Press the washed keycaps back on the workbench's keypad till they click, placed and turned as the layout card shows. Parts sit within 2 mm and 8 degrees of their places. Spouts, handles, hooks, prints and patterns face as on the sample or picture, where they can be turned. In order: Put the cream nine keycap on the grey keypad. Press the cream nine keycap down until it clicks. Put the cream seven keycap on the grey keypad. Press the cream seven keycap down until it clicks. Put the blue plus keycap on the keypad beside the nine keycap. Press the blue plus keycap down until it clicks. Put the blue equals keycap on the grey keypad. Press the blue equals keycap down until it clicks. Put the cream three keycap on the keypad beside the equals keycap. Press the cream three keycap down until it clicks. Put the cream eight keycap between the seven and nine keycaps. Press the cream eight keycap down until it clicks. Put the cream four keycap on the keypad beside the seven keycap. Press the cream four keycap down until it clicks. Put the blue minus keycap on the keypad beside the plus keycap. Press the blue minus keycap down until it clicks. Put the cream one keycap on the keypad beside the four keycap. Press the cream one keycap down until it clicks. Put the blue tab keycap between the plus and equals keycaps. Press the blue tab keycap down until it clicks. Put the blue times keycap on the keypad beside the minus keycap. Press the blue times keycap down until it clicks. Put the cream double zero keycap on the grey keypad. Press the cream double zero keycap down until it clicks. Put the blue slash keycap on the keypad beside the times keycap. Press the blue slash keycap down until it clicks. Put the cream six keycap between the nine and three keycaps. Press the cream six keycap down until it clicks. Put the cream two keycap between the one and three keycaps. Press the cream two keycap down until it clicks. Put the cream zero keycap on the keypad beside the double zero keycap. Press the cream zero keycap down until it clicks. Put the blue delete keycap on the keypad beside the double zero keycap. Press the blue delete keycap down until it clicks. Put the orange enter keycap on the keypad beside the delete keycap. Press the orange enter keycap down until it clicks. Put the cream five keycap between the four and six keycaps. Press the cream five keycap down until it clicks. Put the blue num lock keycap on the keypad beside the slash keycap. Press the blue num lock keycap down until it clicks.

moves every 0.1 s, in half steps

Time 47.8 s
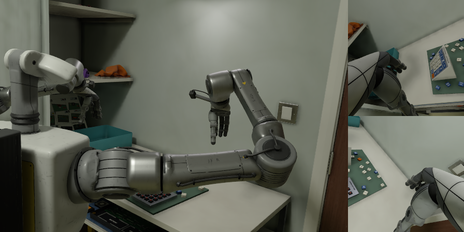C511 R542575539500600500533500594104t509490633i525612635m507613635r489613631e564564444 L417577585500600500467500405104t509510633i525388635m506387635r489387631e325561563

R497498497 L497498497
R497494497 L497496497
R497486500e500490506 L499486498e501490502
R497474500e500478506 L497474500e501478502
R496462498e500466506 L497462500e501466502
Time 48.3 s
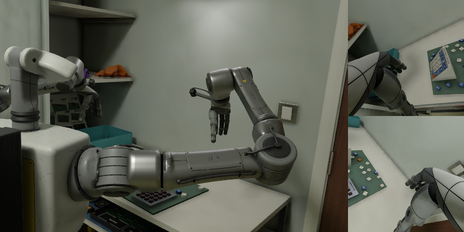C511 R542574539500600500533500594104t509490633i525612635m507613635r489613631e564561444 L417575585500600500467500405104t509510633i525388635m506387635r489387631e325559563

R497452497e500460506 L497454497e501460502
R497442497e499454508 L497444497e504452502
R497442497e499452508 L497442497e504450502
R497444500e499452508 L497444500e503450500
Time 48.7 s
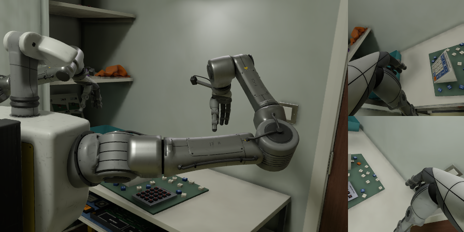C511 R542564539500600500533500594104t509490633i525612635m507613635r489613631e564552444 L417565585500600500467500405104t509510633i525388635m506387635r489387631e326549563

R497454500e500458506 L497454500e501458502
R499456498e500458506 L496458498e501460502
R497452497e500456506 L497454497e501456502
R497448497e500454506 L497450497e501454502
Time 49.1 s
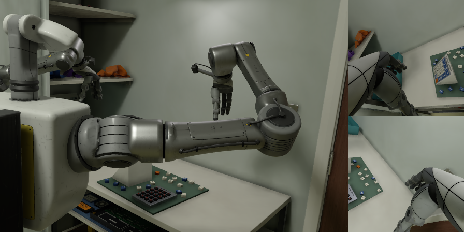C511 R542553539500600500533500594104t509490633i525612635m507613635r489613631e564542444 L417555585500600500467500405104t509510633i525388635m506387635r489387631e326539563

R496448498e500454506 L497448497e503452500
R496454498e500458506 L497454497e503458500
R497460497e500464506 L497460500e501464502
R499458498e500462506 L497458500e501462502
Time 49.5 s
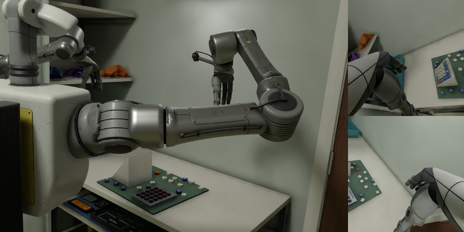C511 R542544539500600500533500594104t509490633i525612635m507613635r489613631e564533444 L417545585500600500467500405104t509510633i525388635m506387635r489387631e326530563

R499456498e500460506 L499456498e501460502
R496456498e500460506 L497456497e501460502
R496456498e500460506 L497458497e501462502
R496456498e500462506 L496458498e501462502
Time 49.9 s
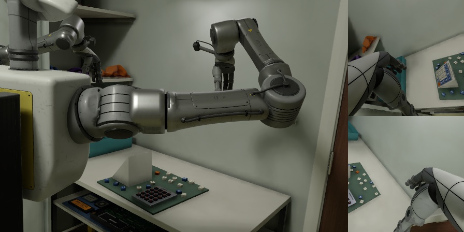C511 R542536539500600500533500594104t509490633i525612635m507613635r489613631e564524444 L417538585500600500467500405104t509510633i525388635m506387635r489387631e326521563

R497460497e501464504 L496462498e501464502
R497468497e501466502 L496468498e498468501
R499480498e501476502 L497480497e500478500
hold
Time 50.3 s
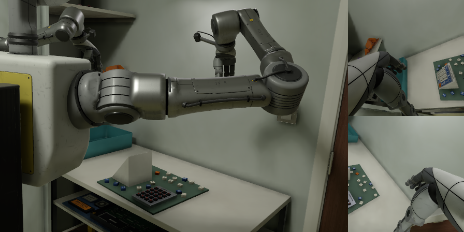C511 R542529539500600500533500594104t509490633i525612635m507613635r489613631e564517443 L417530585500600500467500405104t509510633i525388635m506387635r489387631e325514563

hold
hold
R496496498
hold
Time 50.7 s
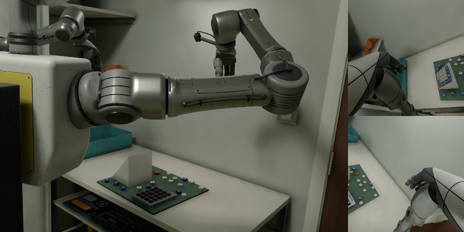C511 R542529539500600500533500594104t509490633i525612635m507613635r489613631e564517443 L417530585500600500467500405104t509510633i525388635m506387635r489387631e325514563

B502499500
B510495500
B522489500
B533484500
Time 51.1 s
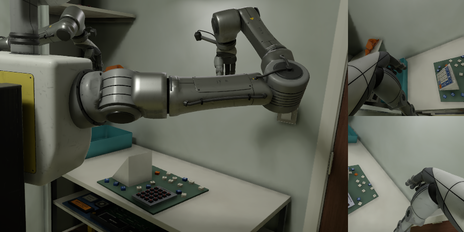C511 R544528541501600500533500594104t509490633i525612635m507613635r489613631e567517447 L418530587500600500467500405104t509510633i525388635m506387635r489387631e328514566

B540480500
B543479500
B539481500
B530486499
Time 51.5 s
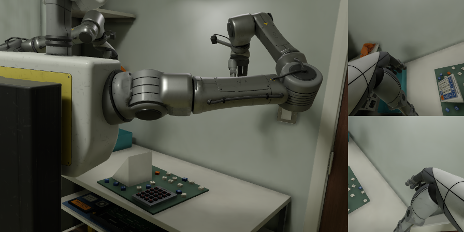C511 R557529555500600499533501595104t509490633i525612635m507613635r489613631e580517460 L432531601499600499467499405104t509510633i525388635m506387635r489387631e341514579

B517491499
hold
hold
hold
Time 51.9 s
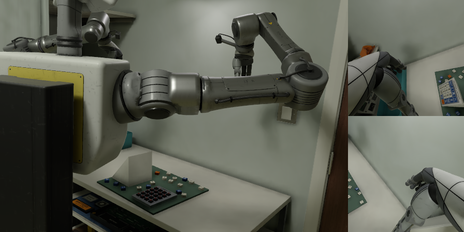C511 R562529558500600500533500594104t509490633i525612635m507613635r489613631e584516462 L437530605500600500467500406104t509510633i525388635m506387635r489387631e344514582

hold
hold
hold
hold
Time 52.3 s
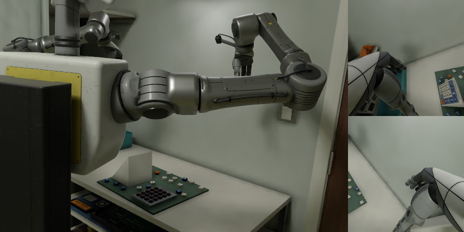C511 R562529558500600500533500594104t509490633i525612635m507613635r489613631e584517463 L437530605500600500467500406104t509510633i525388635m506387635r489387631e345514582

L495496494
hold
hold
hold
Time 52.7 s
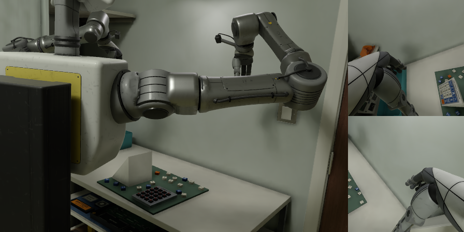C511 R562528557500600500533500594104t509490633i525612635m507613635r489613631e584517462 L436530604500600500467500406104t509510633i525388635m506387635r489387631e345514582

Ri499500500m500493500r500498500
Ri496500500m499472494r499479500
Ri493500500m499446474r499445485
Ri493500499m500445451r500437458
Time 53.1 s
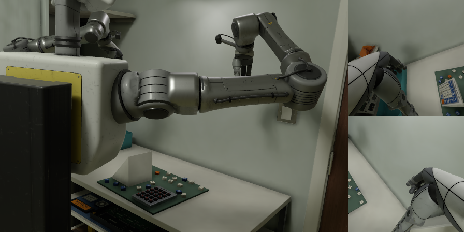C511 R562529558500600500533500594090t509490633i521612635m506581628r488587630e584517463 L437530605500600500467500406104t509510633i525388635m506387635r489387631e345514583

Rm501467457r501456444
Ri498502499m501489477r502485457
Rm501498492
Rm500499494
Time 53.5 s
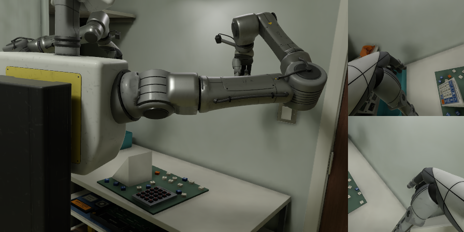C511 R562529558500600500533500594072t509490633i517609635m507547585r489543573e584517463 L436530605500600500467500406104t509510633i525388635m506387635r489387631e345514582

Rr500500498
R492500499501500502500
R481504503501500507500
R467510510502500514500e499506514
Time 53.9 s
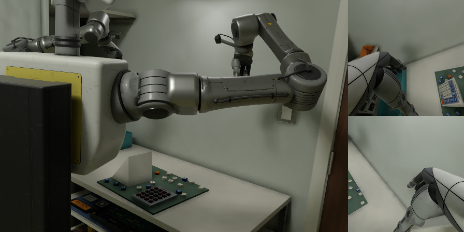C511 R560529558498600500533500594072t509490633i517610635m506547580r489543571e584517463 L437530605500600500467500406104t509510633i525388635m506387635r489387631e345514583

R449518518501500523500e499502514
R432522525502500533500e497500521
R413526528501502544500e497508527
R397528528499506554500e497508527
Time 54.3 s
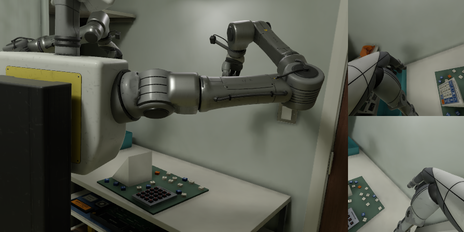C511 R547534563477597501533507594072t509490633i517610635m506547580r489543571e583517466 L437530605500600500467500405104t509510633i525388635m506387635r489387631e345514582

R384526528494510563500e496508530
R376520528487516574500e496512532
R372516529480522584500e493514541
R371510532472530590500e495514536
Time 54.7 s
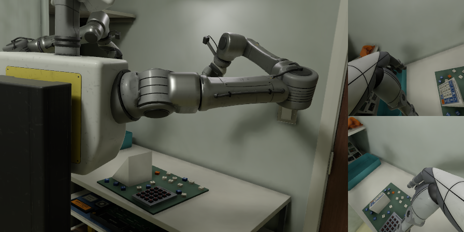C511 R524538569439580499533526591072t509490633i517610635m506547580r489543571e582519472 L436530605500600500467500405104t509510633i525388635m506387635r489387631e345514582

R380504538462538596500e491514542
R395502546450548601500e490514543
R413506559436560606500e487512546
R437516571424568605500e488504542
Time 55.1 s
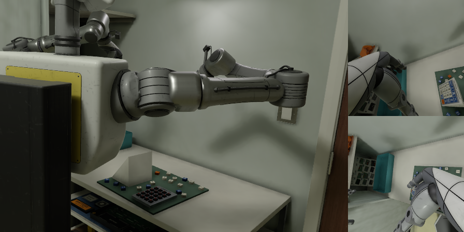C511 R498536580402516512520576561072t509490633i517610635m506547580r489543571e581520480 L436530605500600500467500405104t509510633i525388635m506387635r489387631e345514582

R460528577416574599500e484502546
R479538574411576590500e486498541
R488548563409574584500e484496540
R493552551409572578500
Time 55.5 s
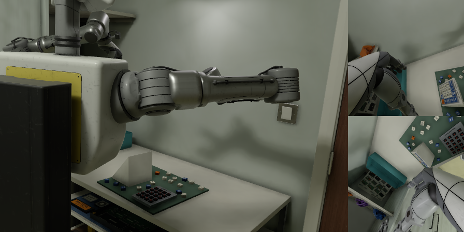C511 R493542597425479562477597505072t509490633i517610635m506547580r489543571e578520488 L436530605500600500467500406104t509510633i525388635m506387635r489387631e345514582

R496554535411568572500
R494552521414564569500
R494554511417564566500
R493554501419564565500
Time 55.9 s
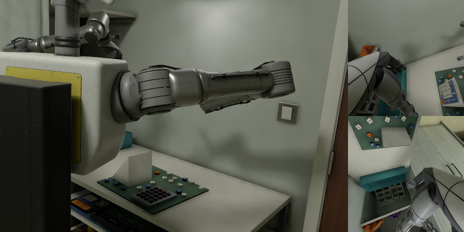C511 R494553604464496593433571477072t509490633i517610635m506547580r489543571e575516494 L436530605500600500467500405104t509510633i525388635m506387635r489387631e345514582

R491556492422564562500
R491556484425564560500e482474528
R493558477428564557500
R498556473431566555500
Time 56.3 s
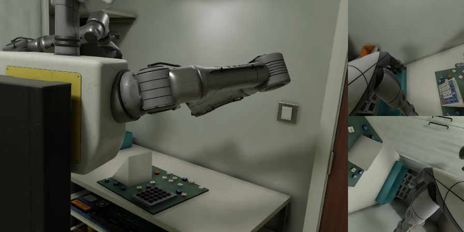C511 R495568602503546589402517494072t509490633i517610635m506547580r489543571e572511499 L436530605500600500467500406104t509510633i525388635m506387635r489387631e345514582

R498554467434566552500e480470523
R501550465438568548500e480466523
R503546463444568543500e480472523
R505542464449568539500e483476520
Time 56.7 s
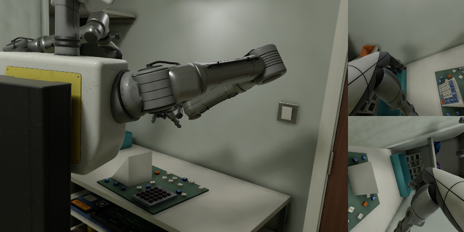C511 R495580595515582556409489540072t509490633i517610635m506547580r489543571e569505503 L436530605500600500467500406104t509510633i525388635m506387635r489387631e345514582

R507540465455566536500e482476519
R508534467461562531500e480474517
R511532467465560527500e482476516
R512526468471556522500e485478513
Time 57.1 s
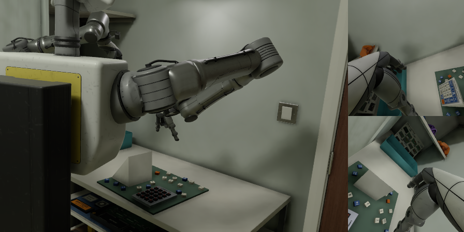C511 R497589587511597523439488578072t509490633i517610635m506547580r489543571e566501505 L436530605500600500467500406104t509510633i525388635m506387635r489387631e345514582

R513522473476552518500e485482513
R510520475479546515500e485482513
R511514480484538512500e486486512
R511512482487532509500e489488509
